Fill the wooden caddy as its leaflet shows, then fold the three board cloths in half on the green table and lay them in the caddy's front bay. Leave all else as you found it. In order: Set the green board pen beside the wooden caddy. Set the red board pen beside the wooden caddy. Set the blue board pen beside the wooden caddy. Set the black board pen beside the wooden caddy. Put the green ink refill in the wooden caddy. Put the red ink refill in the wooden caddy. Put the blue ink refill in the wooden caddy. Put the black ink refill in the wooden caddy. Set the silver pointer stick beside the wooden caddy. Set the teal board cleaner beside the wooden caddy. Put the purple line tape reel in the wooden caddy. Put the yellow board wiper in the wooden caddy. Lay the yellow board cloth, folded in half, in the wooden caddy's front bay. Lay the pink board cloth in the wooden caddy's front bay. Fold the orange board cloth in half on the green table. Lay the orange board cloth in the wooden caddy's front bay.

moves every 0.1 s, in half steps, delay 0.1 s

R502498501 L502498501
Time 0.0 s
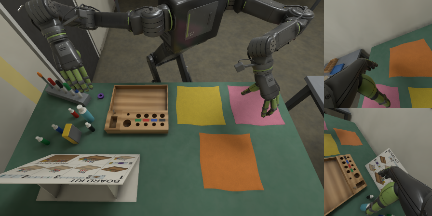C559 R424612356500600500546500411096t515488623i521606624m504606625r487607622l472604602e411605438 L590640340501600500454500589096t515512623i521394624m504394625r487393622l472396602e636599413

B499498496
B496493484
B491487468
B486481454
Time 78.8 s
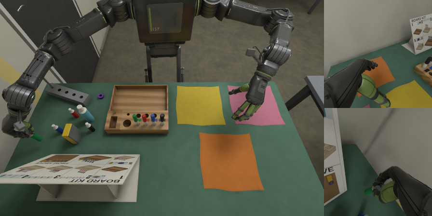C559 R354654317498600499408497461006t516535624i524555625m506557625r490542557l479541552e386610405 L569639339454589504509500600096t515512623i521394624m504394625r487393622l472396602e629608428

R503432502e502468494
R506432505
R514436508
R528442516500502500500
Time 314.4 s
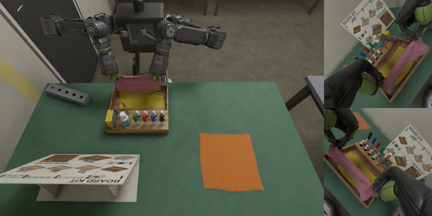C559 R442650387500599514524514404000t519540623i523554625m506546625r490543556l478541551e368612438 L489651386500599514536487592000t517464623i525452625m505455622r490457556l478459551e564628430

R500528473 L500530473
R500526470497500500500 L498526469498498499500
R499524467496500499500e507508490 L499522467496498499500
R498522469496500499500 L499520467
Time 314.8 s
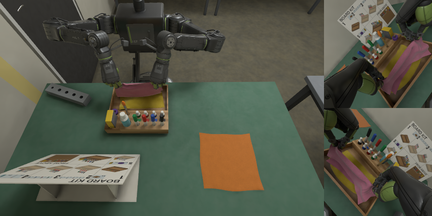C559 R442657381500599513524513404000t519540623i523554625m506546625r490543556l478541551e368616435 L489658380500599513535488593000t517464623i525452625m505455622r490457556l478459551e563632428

R500522470494500501500 L500522470496500499500
R500524470494500501500 L500526470494500501500
R498526472494500501500 L498528472494500501500
R499530474493500500500 L500530473493500500500
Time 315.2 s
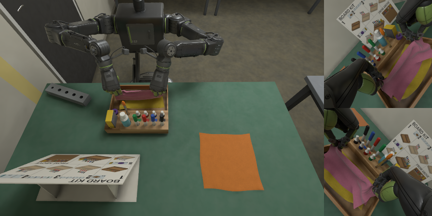C559 R442663373500600510524510403000t519540623i523554625m506546625r490543556l478541551e370618433 L489664372500600510535491593000t517464623i525452625m505455622r490457556l478459551e562635427

R499532477493500500500 L499530477493500500500
R498532479491500499500 L500532480492500501500
R499532482491500499500 L500534480490500500500
R501534486493500500500 L500536483490500500500
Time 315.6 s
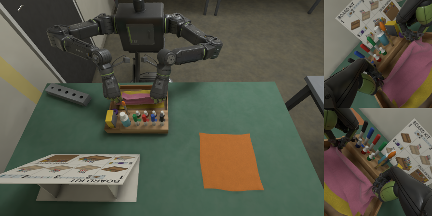C559 R441670368500600504524504403000t519540623i523554625m506546625r490543556l478541551e370622431 L489671366500600504536496593000t517464623i525452625m505455622r490457556l478459551e562639426

R500526490494500501500 L500526490
R501516496494500501500 L500514497496500499500
L500504500
R499500502
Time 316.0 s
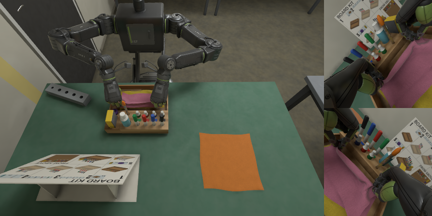C559 R442676365500600500524500403000t519540623i523554625m506546625r490543556l478541551e370625430 L489676364500600500536500593000t517464623i525452625m505455622r490457556l478459551e562642426

R499498502
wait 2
R498502499500504500500 L500502497500494500500
R498506493500508500500 L500506493500488500500
R498508493500508500500e507496498 L503508492500488500500
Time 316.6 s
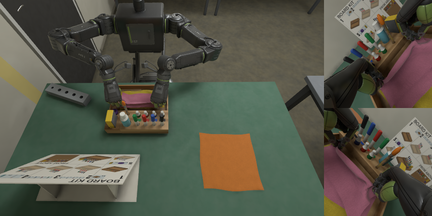C559 R441676365500600500523500403000t519540623i523554625m506546625r490543556l478541551e370626430 L489677363500600500534500594000t517464623i525452625m505455622r490457556l478459551e562643426

R498506496500508500500 L504506495500490500500
R498500499 L501502498
hold
hold
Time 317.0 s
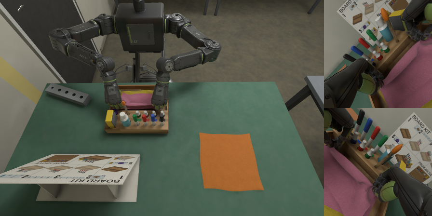C559 R441678363500600500518500402000t519540623i523554625m506546625r490543556l478541551e372625429 L490679362500600500527500596000t517464623i525452625m505455622r490457556l478459551e561643425

Rt499523490
R499498504t498515494i498493497m500495496r500499502l500499501 L499496504t501483494i496507497m500501498r500501502l500501501
Rt497500499i500503499m501508499r500499503l500499503 L501496506t499497499i499494500m501489502r500504504l500501503
R501494506t496490501i500510500m500517500r500498508l501498507 L501494506t499507501i501485501m501481503r500502508l501502507
R500488507t495486502i501510500m500518500r500498507 L501488506t498510502i501484500m501482503r500501507
